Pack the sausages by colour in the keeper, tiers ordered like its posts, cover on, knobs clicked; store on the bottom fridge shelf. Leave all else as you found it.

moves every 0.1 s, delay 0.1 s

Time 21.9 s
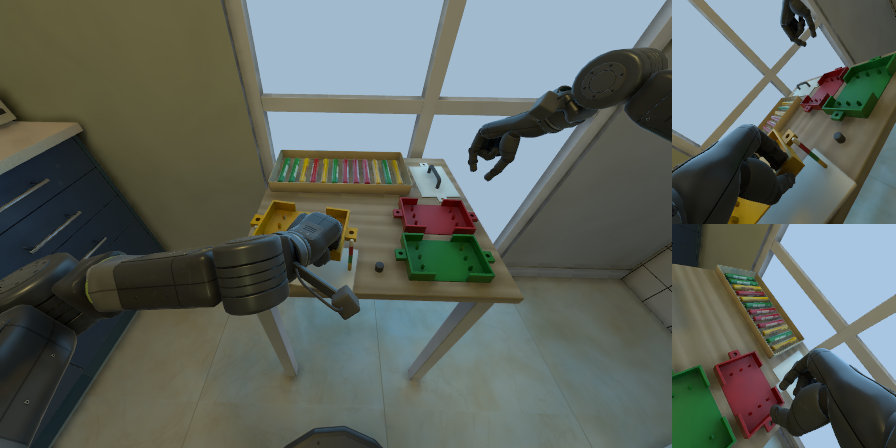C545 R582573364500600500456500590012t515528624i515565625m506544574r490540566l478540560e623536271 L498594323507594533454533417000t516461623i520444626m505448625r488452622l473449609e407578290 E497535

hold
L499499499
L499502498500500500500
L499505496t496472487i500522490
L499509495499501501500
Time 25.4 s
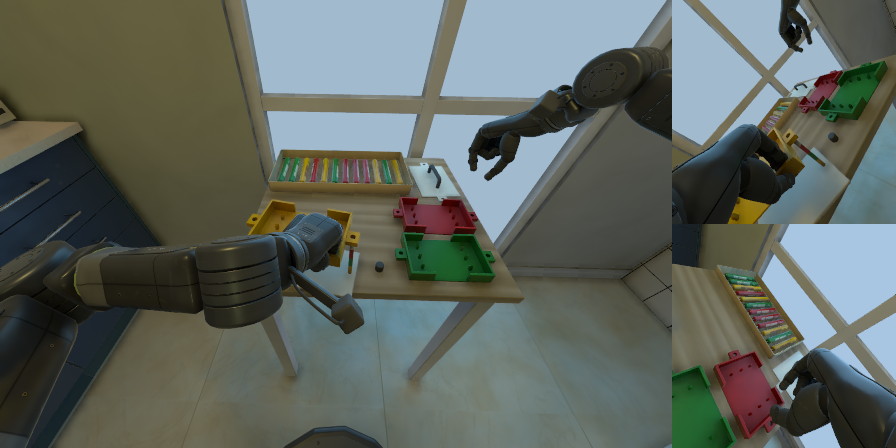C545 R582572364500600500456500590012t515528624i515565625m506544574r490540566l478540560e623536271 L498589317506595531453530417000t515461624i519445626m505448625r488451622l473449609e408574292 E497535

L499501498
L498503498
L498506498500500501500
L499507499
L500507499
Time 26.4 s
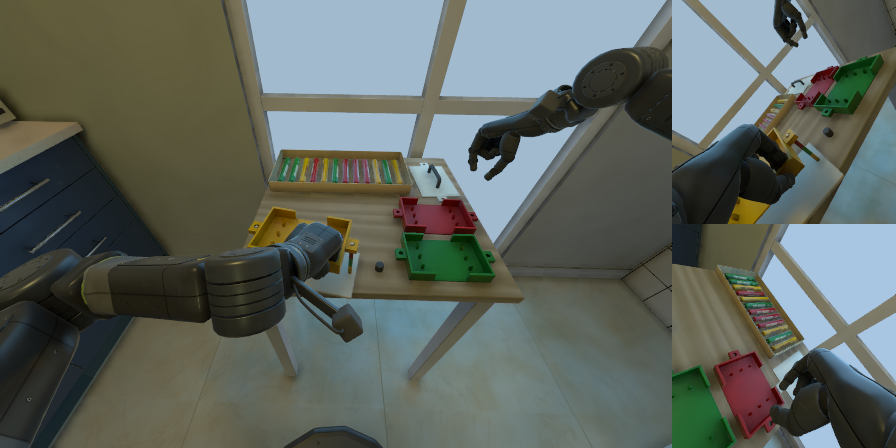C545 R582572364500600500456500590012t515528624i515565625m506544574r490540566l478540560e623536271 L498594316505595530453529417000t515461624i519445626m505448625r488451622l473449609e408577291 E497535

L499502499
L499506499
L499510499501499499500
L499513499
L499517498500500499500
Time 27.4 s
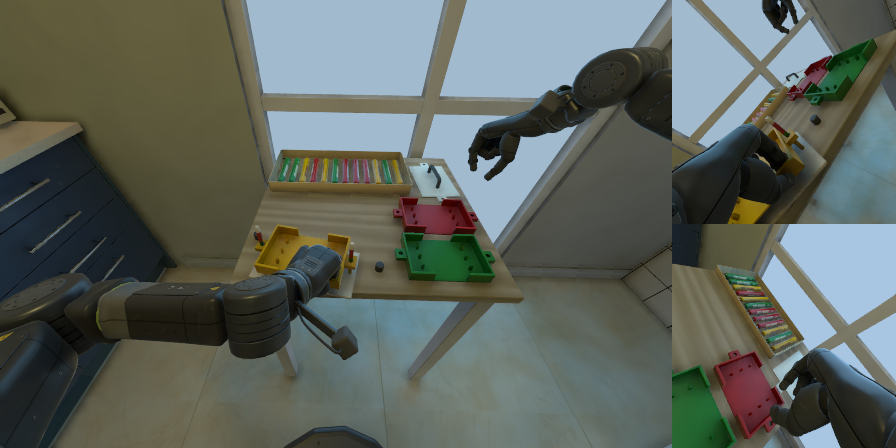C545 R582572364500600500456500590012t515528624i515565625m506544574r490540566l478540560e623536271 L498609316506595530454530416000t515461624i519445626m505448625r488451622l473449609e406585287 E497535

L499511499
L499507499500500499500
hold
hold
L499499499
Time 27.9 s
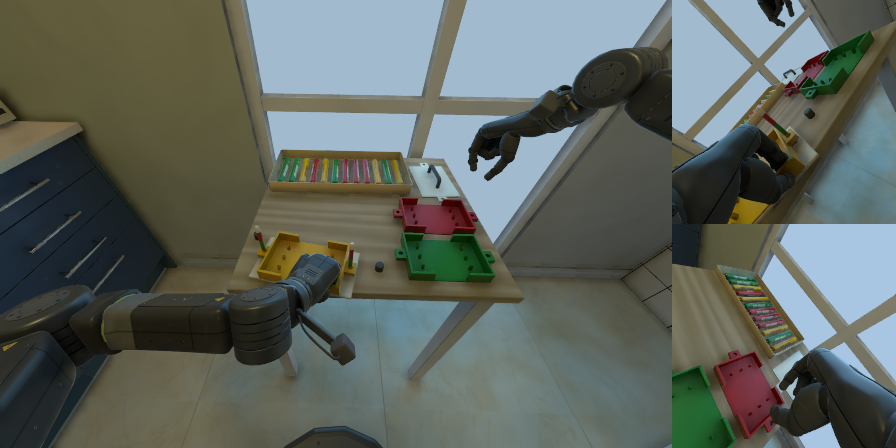C545 R582572364500600500456500590012t515528624i515565625m506544574r490540566l478540560e623536271 L498614316507595530454530416000t515461624i519445626m505448625r488451622l473449609e405589284 E497535

hold
Lt497479491i501517493m499506497r501504498
Lt498493498i501506498m500502499r500501499
Lt500501500i499500500m500499500r500499500
Lt499501500i497499500r500499500l500498500
Lt499501500i499498500m501498500r500498500l500497500
Lt499502500i499498500m501498500r500498500l500496500
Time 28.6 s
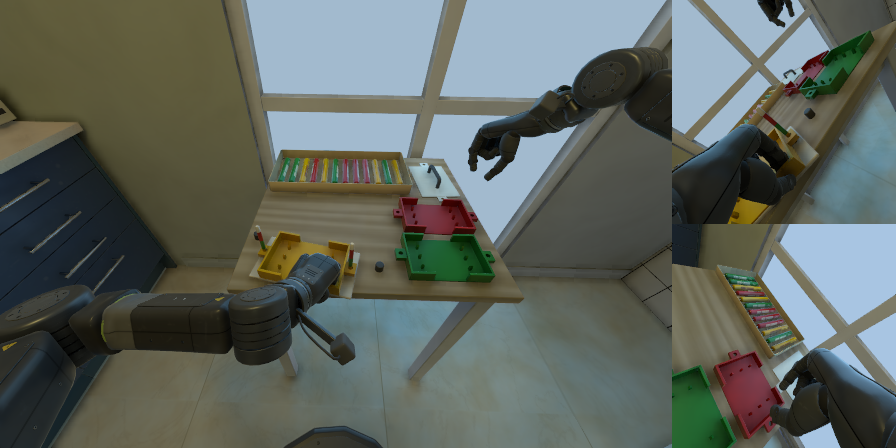C545 R582572364500600500456500590012t515528624i515565625m506544574r490540566l478540560e623536272 L498614316507595530454530416004t516464624i519443626m505446625r488449622l473448609e405589284 E497535

Lt499505500i500494500m501493500r500493500l500494500
Lt499507500i501494500m499493500r500493499l500492500
Lt500504500i501496499m499494500r500493499l500492500
Li501499499r500493500l500493500
Li501500500l500495500
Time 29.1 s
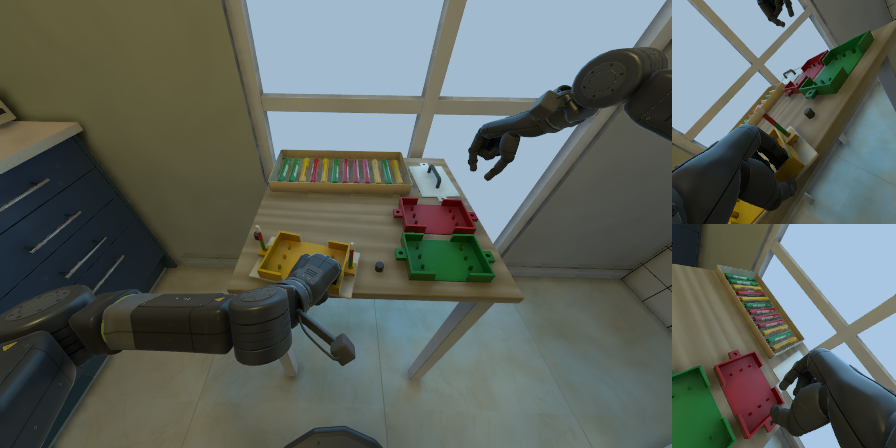C545 R582572364500600500456500590012t515528624i515565625m506544574r490540566l478540560e623536272 L498614316507595530454530416017t515470624i520437626m505438625r488441621l473438609e405589284 E497535

Li501500500
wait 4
L499498499
L499491499
L499482499
L496472499500501500500e498481507
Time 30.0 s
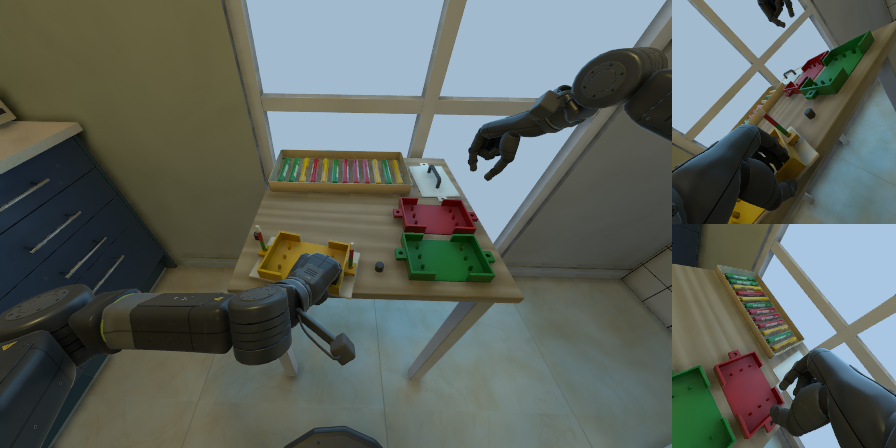C545 R582572364500600500456500590012t515528624i515565625m506544574r490540566l478540560e623536271 L498613316507595530454530416018t515470624i521437625m505437625r488437622l473435609e405588285 E497535

R498499499 L490467500499502500500e491475505
R492500500500497500500 L478468500498505501500
R485500501500493500500 L467474500497508502500
R476501503501489500500 L457478501496510503500
R471503503500486500500 L453480500495511503500
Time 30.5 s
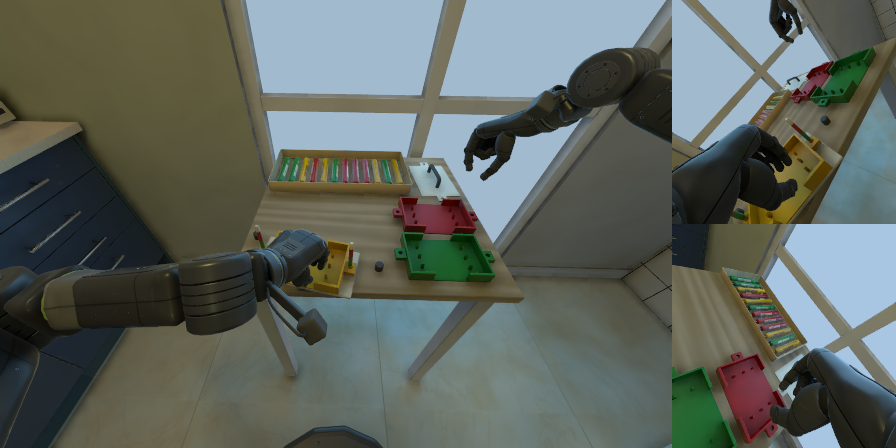C545 R578573364499600500452500588012t515528624i515565625m506544574r490540566l478540560e621536273 L489598316507596527448527419018t515470624i521437625m505437625r488437622l473435609e395576283 E497535

R467504504500484500500 L451481500495511503500
R467504505500483500500 L452482501495511503500
R467504504500483500500e482500520 L452482501495512503500
R467503504501483500500e481498519 L452481500495512503500
R466503504501484500500 L451481500495512503500
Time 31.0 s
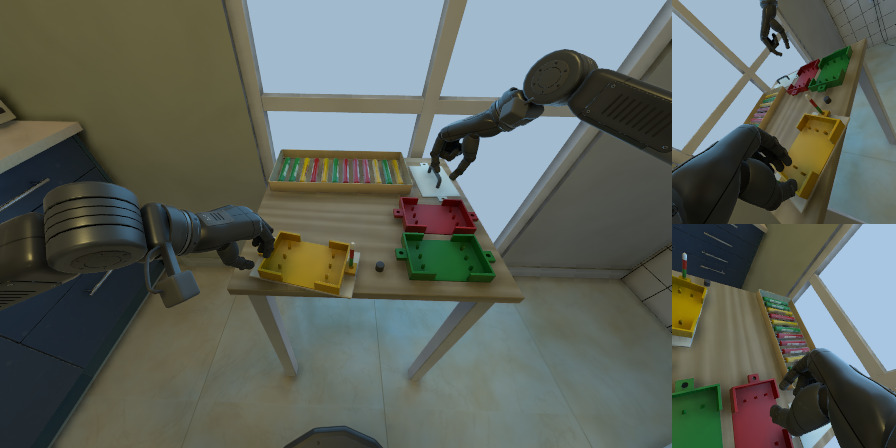C545 R564575367500600499430500572012t515528624i515565625m506544574r490540566l478540560e614537283 L467589317506598518432517428018t515470624i521437625m505437625r488437622l473435609e374565261 E497535

R467505505500484500500 L452482500495512503500
R468504505500484500500 L453482500495512503500
R470503504500485500500 L453482500495512503500
R476502503500488500500 L454482500495512503500
R483501502500491501500 L457483500495511503500
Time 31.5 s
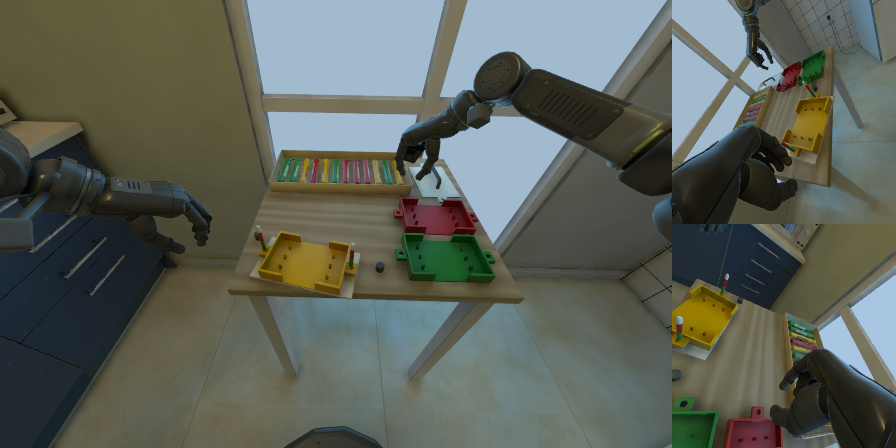C545 R544578370500600500411500545012t515528624i515565625m506544574r490540566l478540560e602540294 L437579318504600507416507446018t515470624i521437625m505437625r488437622l473435609e368560247 E497535

R492500500 L465486500496509503500
L476490499497507503500
L488494499
hold
R501499499
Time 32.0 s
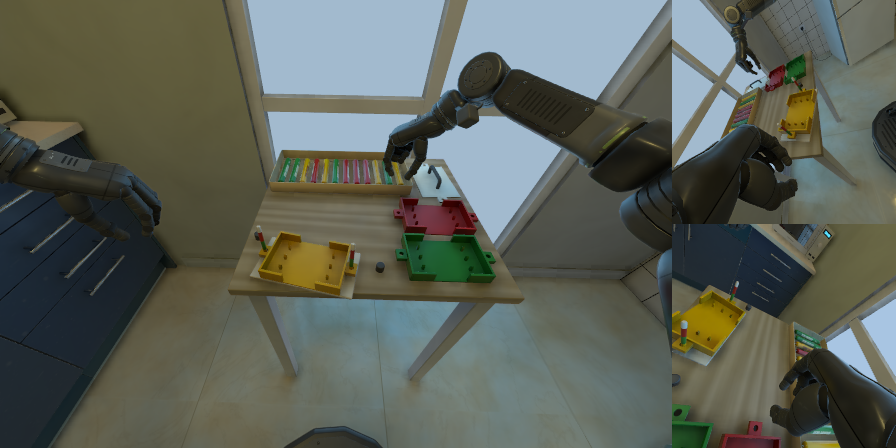C545 R540579371500600500407500537012t515528624i515565625m506544574r490540566l478540560e598541296 L421573318501600500409501458018t515470624i521437625m505437625r488437622l473435609e368559248 E497535

hold
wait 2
R502499499 L502499499
hold
L502499499
hold
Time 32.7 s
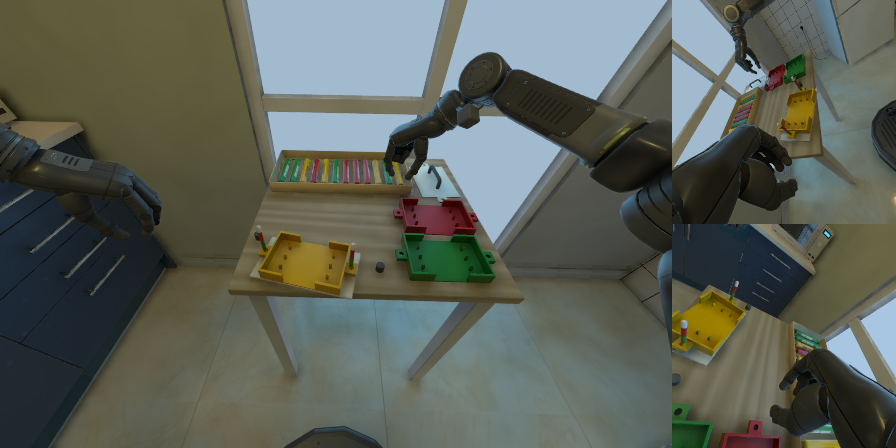C545 R540579371500600500407500538012t515528624i515565625m506544574r490540566l478540560e598541296 L421573318500600500409500458018t515470624i521437625m505437625r488437622l473435609e368559248 E497535

hold
hold
B503499503
B510495510
R501500500 B522490520
B534486530
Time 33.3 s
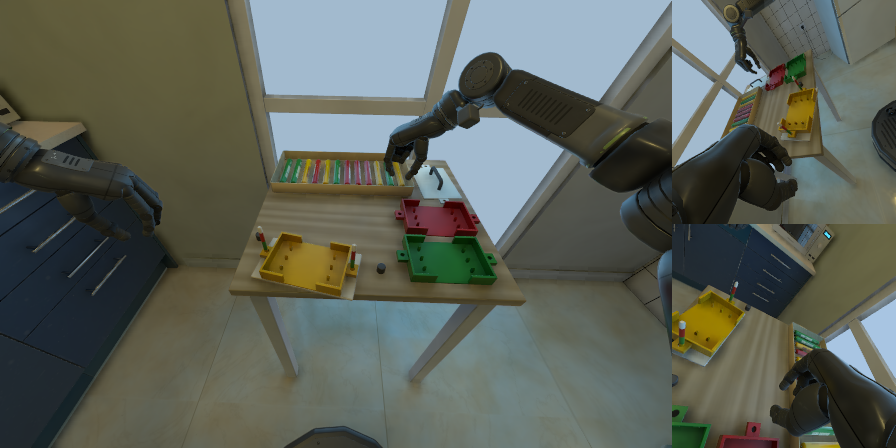C545 R540578371500600500407500538012t515528624i515565625m506544574r490540566l478540560e599541298 L421573318500600501409500458018t515470624i521437625m505437625r488437622l473435609e369559249 E497535

B543483538
B550480545
B554478549
B555478550
B554479549
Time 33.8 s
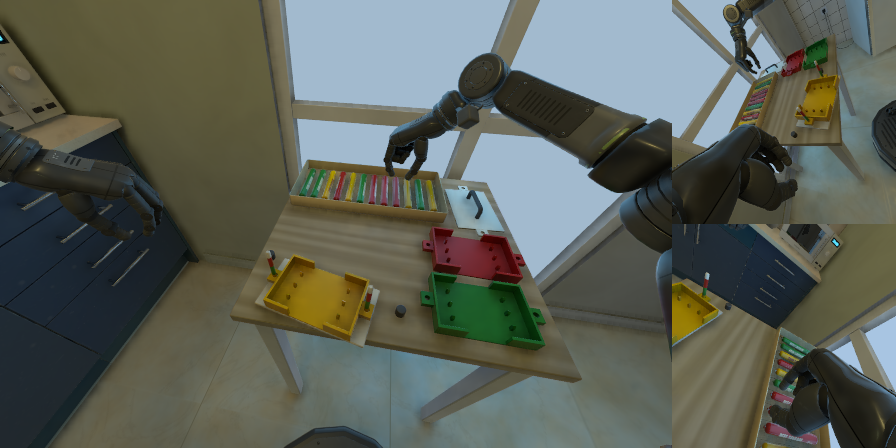C545 R540579371499600500407500538012t515528624i515565625m506544574r490540566l478540560e598541297 L421573318500600500409500458018t515470624i521437625m505437625r488437622l473435609e368559249 E497535

B551480546
B545482541
B538484534
B527488525
B515494514
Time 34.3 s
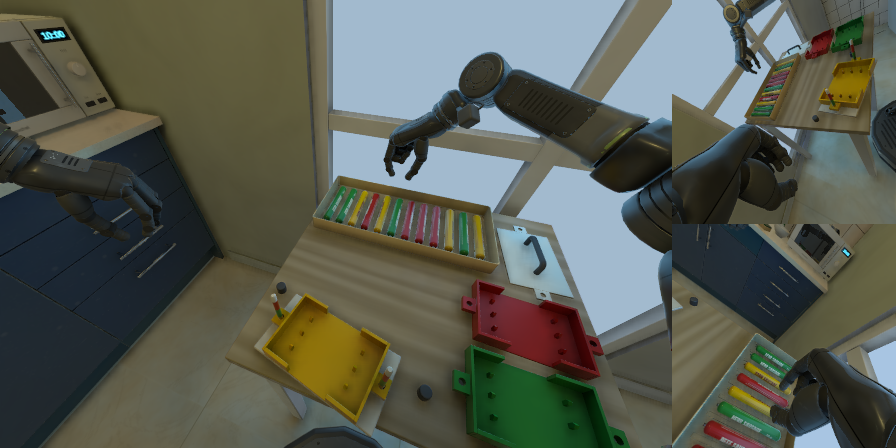C545 R540579370499600499407500538012t515528624i515565625m506544574r490540566l478540560e598541295 L421573317500600500409500458018t515470624i521437625m505437625r488437622l473435609e368559247 E497535

hold
hold
hold
hold
hold
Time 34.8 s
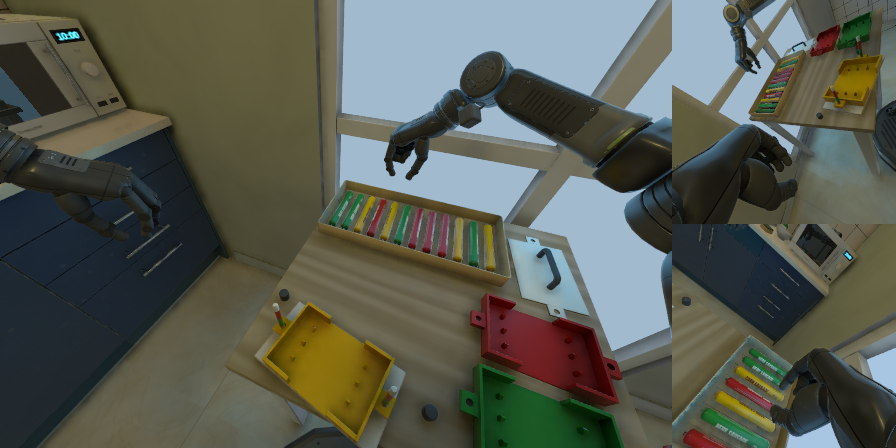C545 R540578371500600500407500538012t515528624i515565625m506544574r490540566l478540560e599541297 L421573317500600501409500458018t515470624i521437625m505437625r488437622l473435609e369559248 E497535

hold
hold
hold
hold
hold
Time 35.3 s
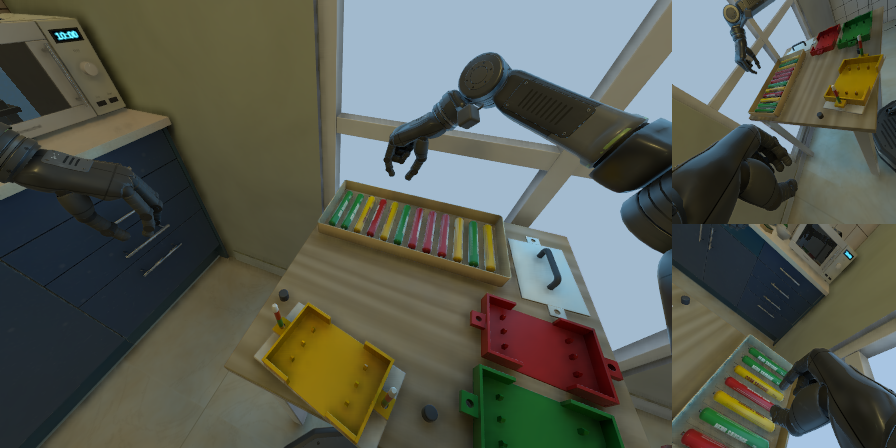C545 R540579371500600500407500538012t515528624i515565625m506544574r490540566l478540560e598541296 L421573318500600500409500458018t515470624i521437625m505437625r488437622l473435609e369559248 E497535

R501509500
R501520500
R501531500
R502539500
R502543500e502518501
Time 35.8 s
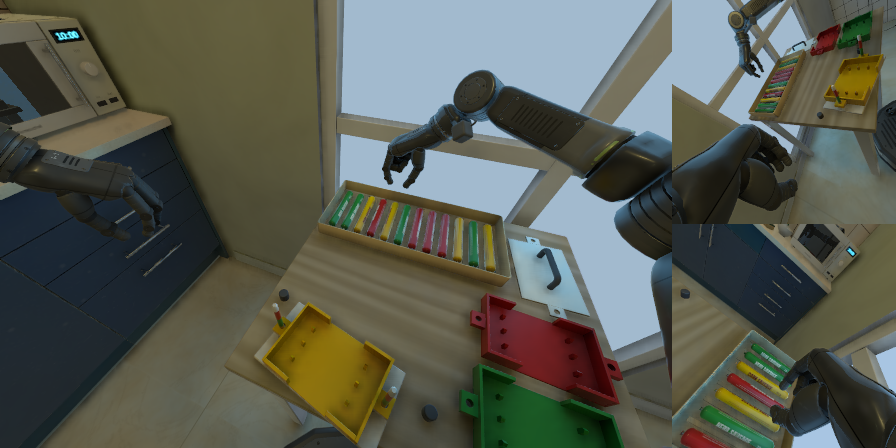C545 R540587371500600500407500538012t515528624i515565625m506544574r490540566l478540560e599545297 L421573318500600500409500458018t515470624i521437625m505437625r488437622l473435609e369559248 E497535

R501543500
R501534499
R501525499
R501512500
hold
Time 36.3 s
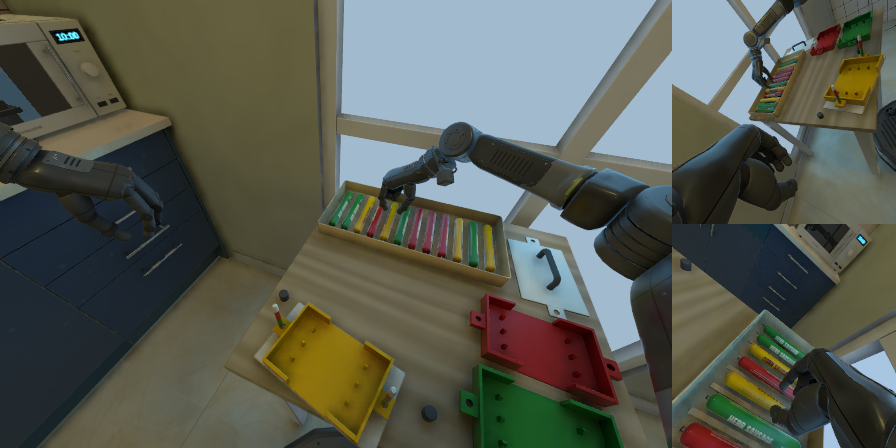C545 R541607372499600500407500538012t515528624i515565625m506544574r490540566l478540560e600554297 L421573318500600500409500458018t515470624i521437625m505437625r488437622l473435609e368559248 E497535

hold
hold
R500502498500500499500
R500506498
R500510498
R501511499501500500500
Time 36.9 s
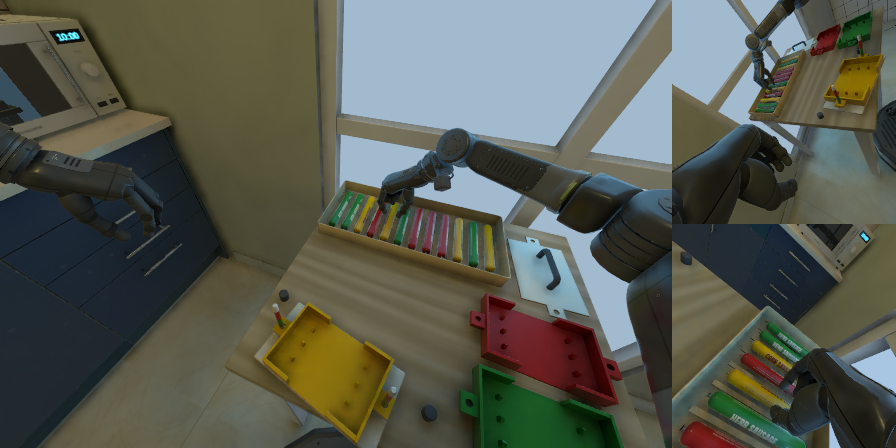C545 R541610372501600500407501538012t515528624i515565625m506544574r490540566l478540560e600555297 L421573318500600500409500458018t515470624i521437625m505437625r488437622l473435609e368559248 E497535

R501510499
R501508499
hold
hold
hold
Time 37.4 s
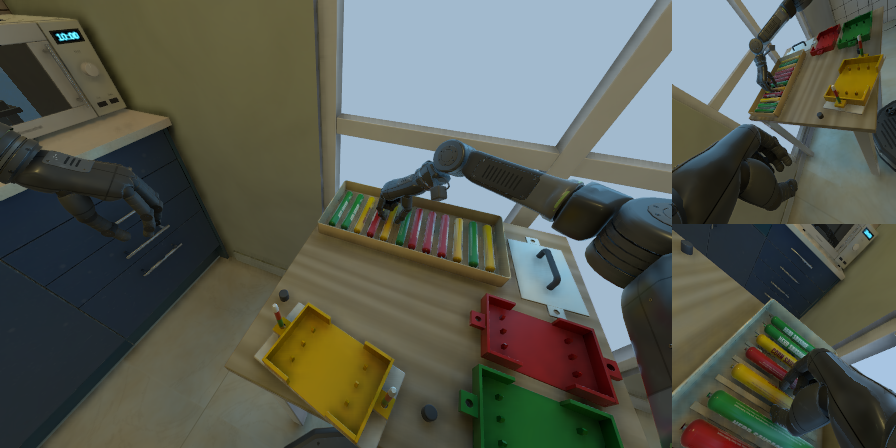C545 R541615372501600500407500538012t515528624i515565625m506544574r490540566l478540560e600558297 L421573318500600500409500458018t515470624i521437625m505437625r488437622l473435609e368559248 E497535

hold
hold
hold
Rt500503500i499499500
Rt500505500i500497500
hold
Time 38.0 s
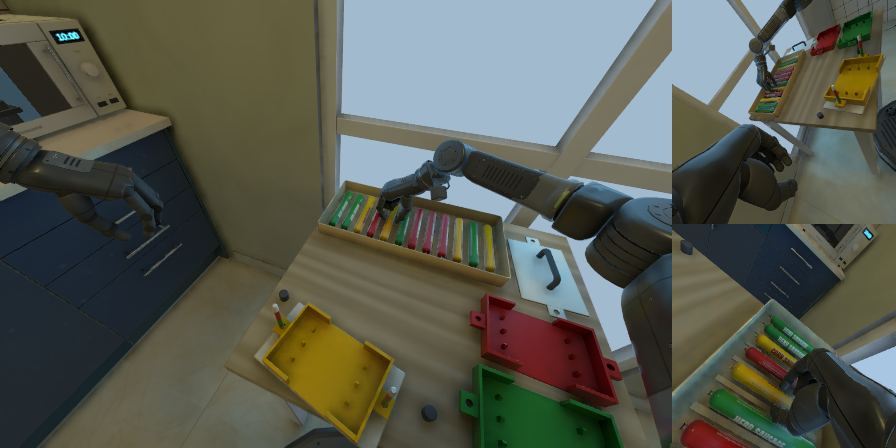C545 R541615372501600500407500538011t515528624i515565625m506544574r490540566l478540560e600558297 L421573318500600500409500458018t515470624i521437625m505437625r488437622l473435609e368559248 E497535

Ri500496500
Rt500504499i500496499r500500499l501500499
Rt501509497i501492497m500500497r500500497l501500498
Rt501514496i502488496l501500497
Rm500500497r500500497
Rt501513496i502488497m500500497r500500497l500500498
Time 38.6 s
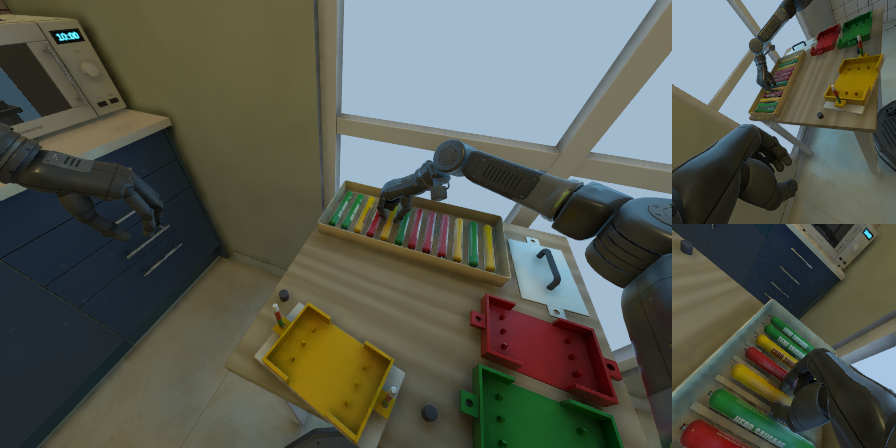C545 R541615372501600500407500538005t515533624i515562625m506544572r490540564l479540558e600558297 L421573318500600500409500458018t515470624i521437625m505437625r488437622l473435609e368559248 E497535

Rt501513496i502487496m500500497r500500497l500500498
R500498499m500500497r500500497l500500498
R500491498m500500497r500500497l500501498
R500483497500499500500e500489500
R497475491500496500500i502488496m500500497r500501497l500501498
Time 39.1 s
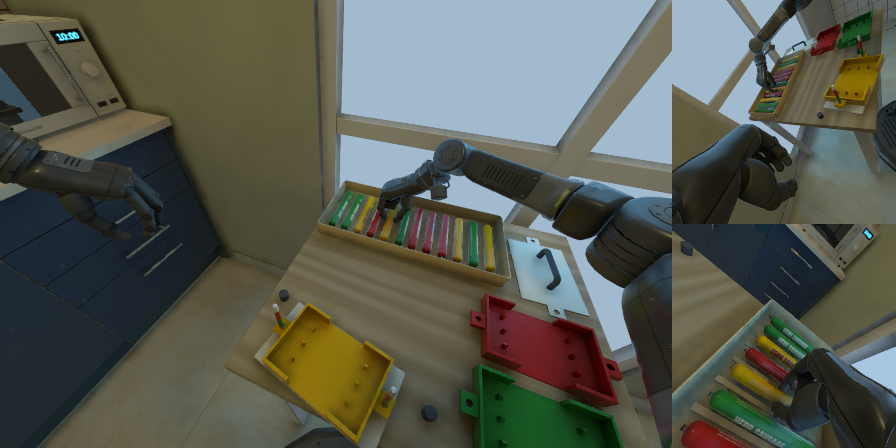C545 R540614371501600500407500538005t515533624i515562625m507544568r490540560l479540555e600557297 L421573318500600500409500458018t515470624i521437625m505437625r488437622l473435609e368559248 E497535

R494471483500492500500
R490474475500487500500m500500497l500501498
R487479468500484500500m500501498r499501499l500501498
R485487464499483500500
R485491463500482500500e505497497
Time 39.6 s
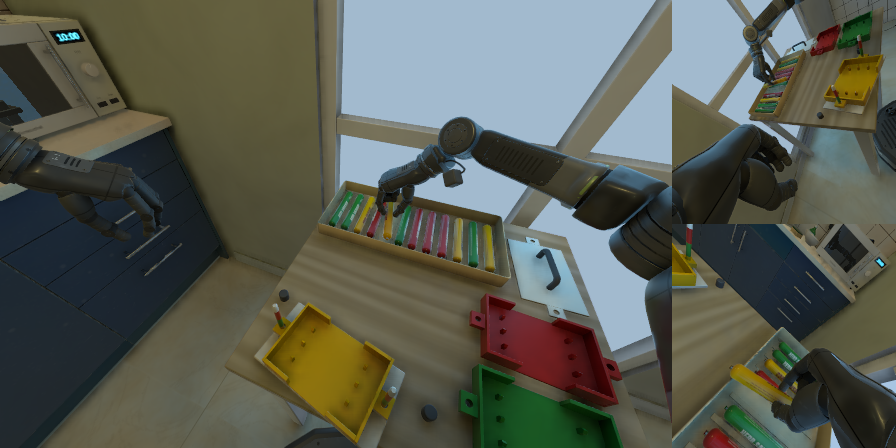C545 R537602363501600501403501523005t515533624i515562625m507544564r491541557l478541552e603552295 L421573318500600500409500458018t515470624i521437625m505437625r488437622l473435609e368559248 E497535

R484496462500481500500m500500499r500502499e503497498
R484498462499482500500e501498499
R484499462499482500500
R485501462499482500500
R485503462499482501500
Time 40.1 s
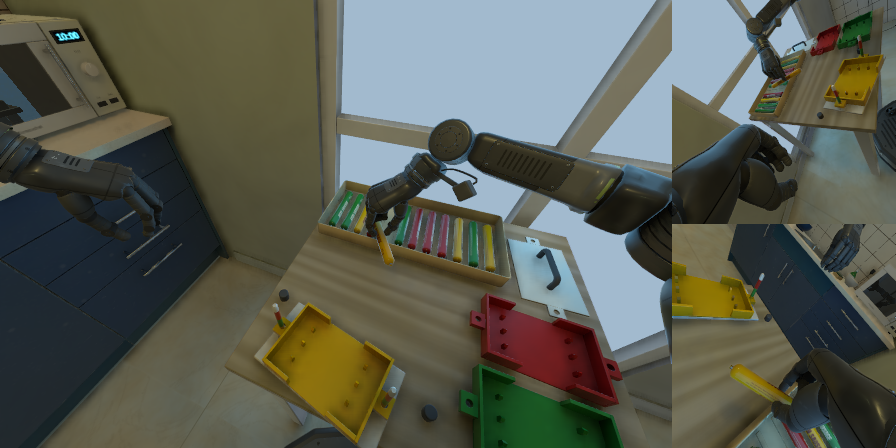C545 R527599341501600501401501486005t515533624i515562625m507545562r490543556l478542551e605550294 L421573318500600500409500458018t515470624i521437625m505437625r488437622l473435609e369559248 E497535

R485503463500482501500
R484503462500482500500e495500504
R484503461499482500500e493499505
R484503462499482500500e491501506
R484502463500482500500e489502507
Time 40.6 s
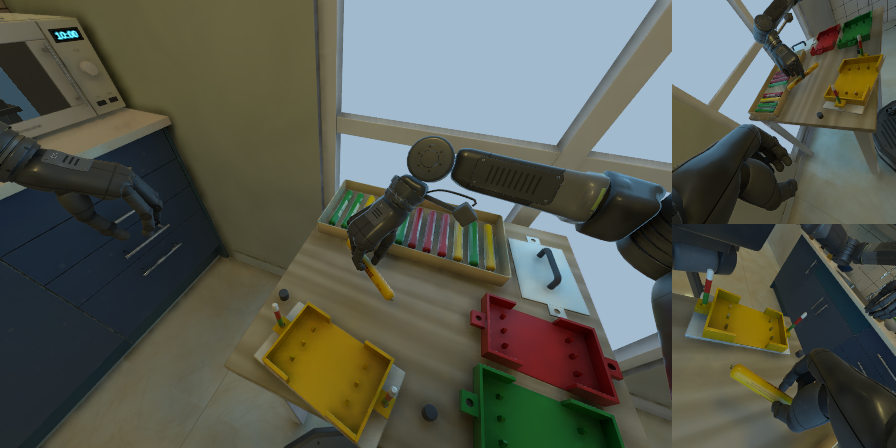C545 R518601320501600501412501453005t515533624i515562625m507545562r490543556l478542551e603551295 L421573318500600500409500458018t515470624i521437625m505437625r488437622l473435609e369559248 E497535

R484503462500482500500e488502508
R485503462500482500500e485502509
R485503463499483500500e484502509
R486502464499483500500e483502509
R489503470500486500500e484503508
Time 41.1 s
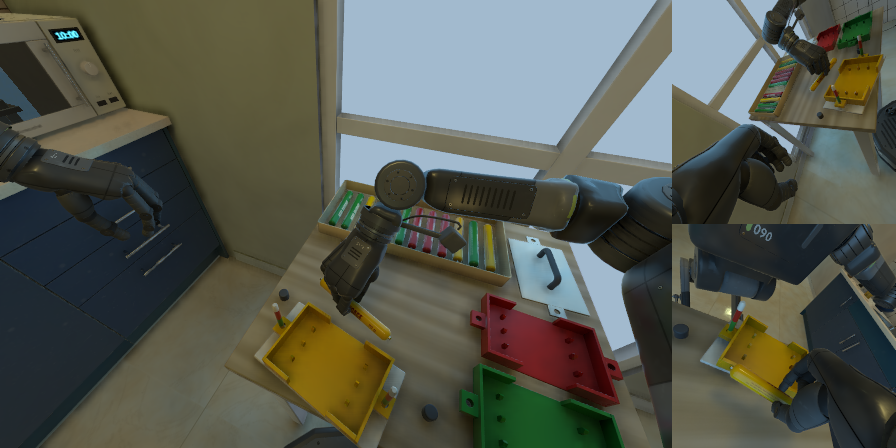C545 R509603300501600501432501426005t515533624i515562625m507545562r490543556l478542551e596552299 L421573318500600500409500458018t515470624i521437625m505437625r488437622l473435609e369559248 E497535

R491502478500490501500e487502506
R495500488500494501500
hold
hold
hold
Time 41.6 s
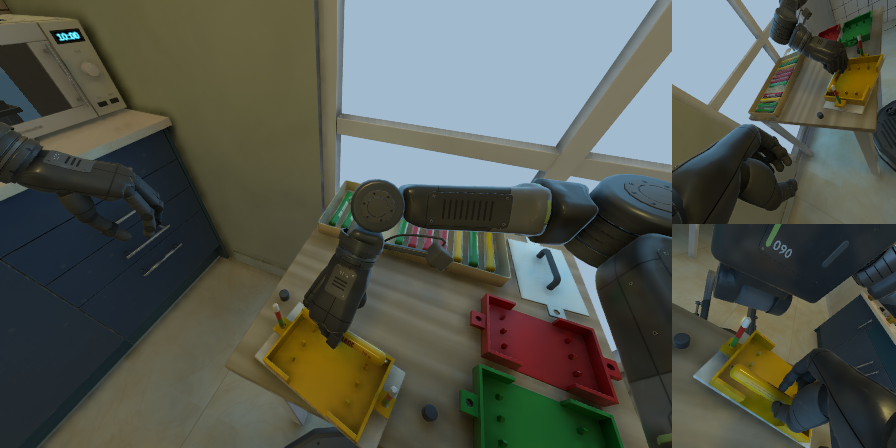C545 R505605291500600501446501416005t515533624i515562625m507545562r490543556l478542551e591553302 L421573318500600500409500458018t515470624i521437625m505437625r488437622l473435609e369559248 E497535

R502502500499501499500
R502505500498502499500
R502508500
R502510500499501499500
R502511499
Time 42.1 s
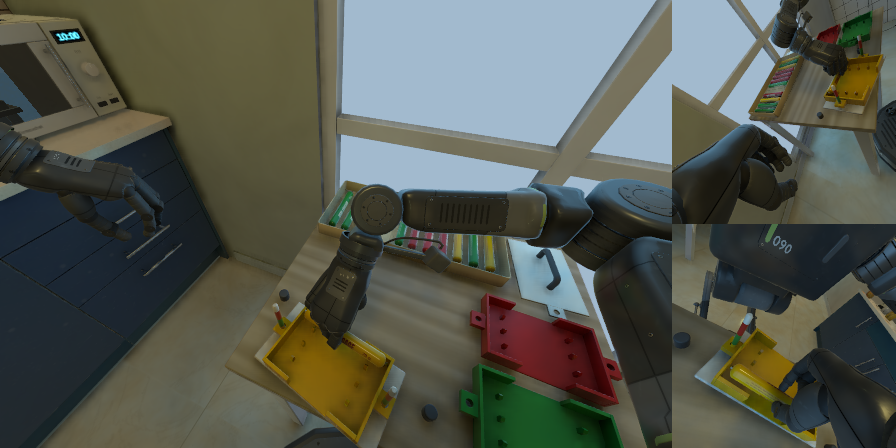C545 R505608291501600499444500417005t515533624i515562625m507545562r490543556l478542551e591555302 L421573318500600500409500458018t515470624i521437625m505437625r488437622l473435609e369559248 E497535

R501511499
R501509499
R501507499
R501503499
hold
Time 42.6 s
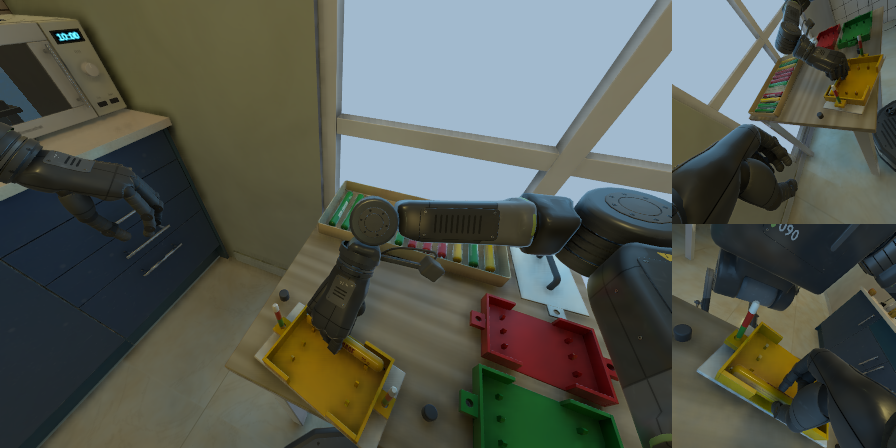C545 R505613291502600498444500417005t515533624i516562625m507545562r490543556l478542551e591558302 L421573318500600500409500458018t515470624i521437625m505437625r488437622l473435609e369559248 E497535

hold
Rt501507498i501494498
Rt500501500i500501500
Rt500499500
Rt500499500i500502500
Rt500499500
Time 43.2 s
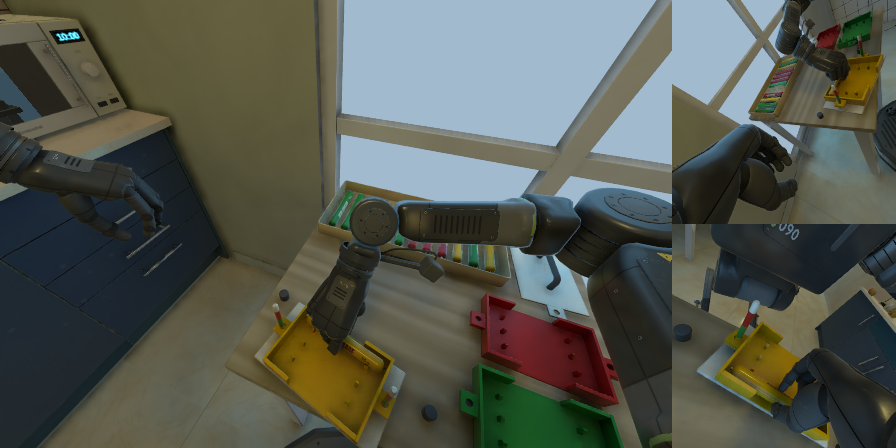C545 R505613291502600498444500417008t515531625i515563625m507545562r490543556l478542551e591558302 L421573318500600500409500458018t515470624i521437625m505437625r488437622l473435609e369559248 E497535

hold
Ri500499500
Rt500500499
R501495500
R501488501500501500500
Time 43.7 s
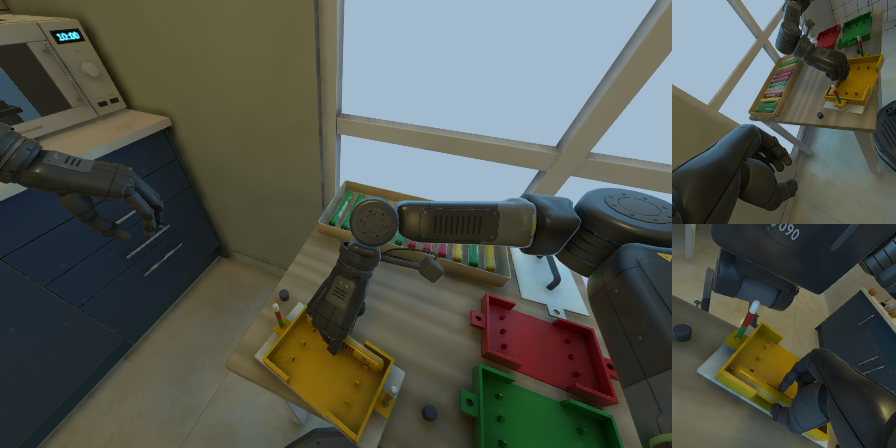C545 R505613291502600498444500417009t515530624i515563625m507545562r490543556l478542551e591558302 L421573318500600500409500458018t515470624i521437625m505437625r488437622l473435609e369559248 E497535

R503483507500504500500t500498500i500501500m500500502r500499502l500499501
R505482516501508500500m500499507r500496503l501497503e507489497
R507485526501512501500m500499505r500499505l500499504e508489496
R508490533500515501500i499501500m500498505r500499504l500499503e510494495
R509494537500517500500m500500505r500501505l500501504e509497495
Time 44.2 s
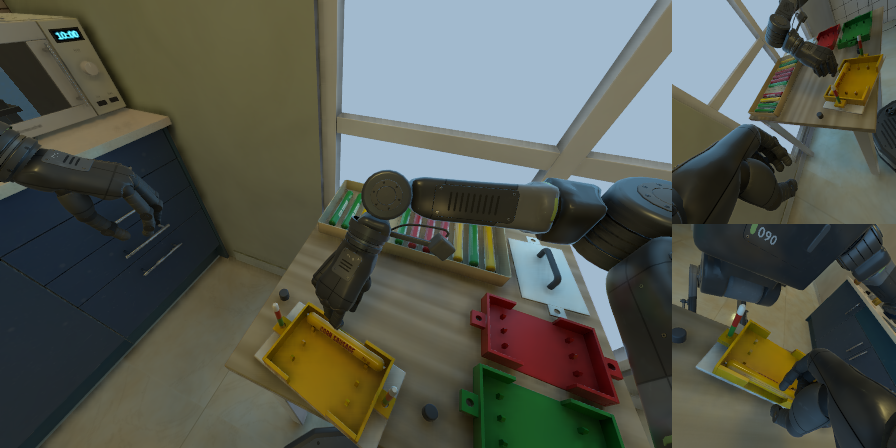C545 R507605300501600499433500426010t515528624i516564625m507544568r490541560l478540554e594553301 L421573318500600500409500458018t515470624i521437625m505437625r488437622l473435609e369559248 E497535

R510494539501517500500r500499505l501499504e507498496
R510494539501518500500m499501504l501499504e505498497
R509495538500518500500r500500502e504498498
R509495539501518500500r500500501e502497499
R509496539501517500500m500500501e501498499
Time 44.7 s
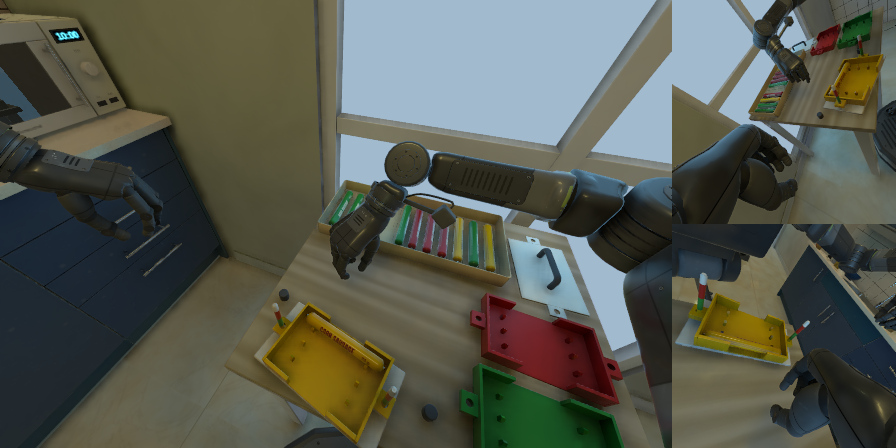C545 R512602319501600498414500449011t515528624i515565625m506543573r490540565l479539559e598552298 L421573318500600500409500458018t515470624i521437625m505437625r488437622l473435609e369559248 E497535

R510496539501517500500e499498500
R509499538501518500500e498499501
R509502538501518500500e497501502
R509504538501517500500e495501503
R509505539501518500500e493502504
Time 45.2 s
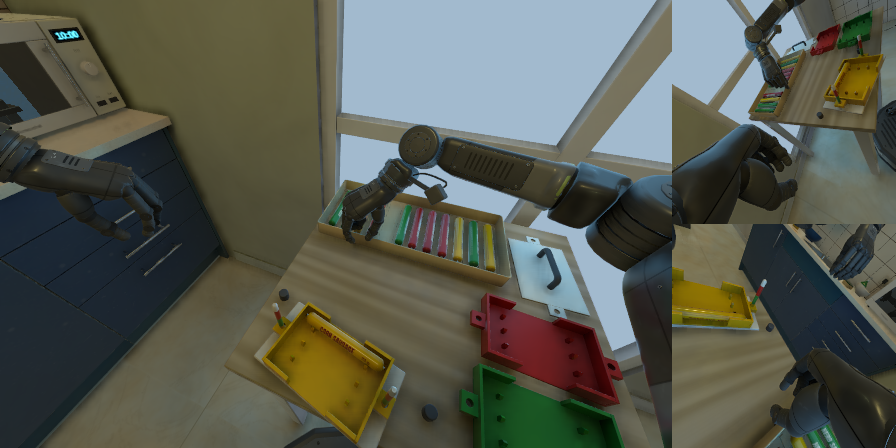C545 R516602341501600499402500480011t515528624i515565625m506543574r490540566l479539559e597552299 L421573318500600500409500458018t515470624i521437625m505437625r488437622l473435609e369559248 E497535

R510505538501518500500e492502504
R510506538501518500500e490503505
R509506538501518500500e488503506
R509507537501517500500e486503507
R509506537501517500500
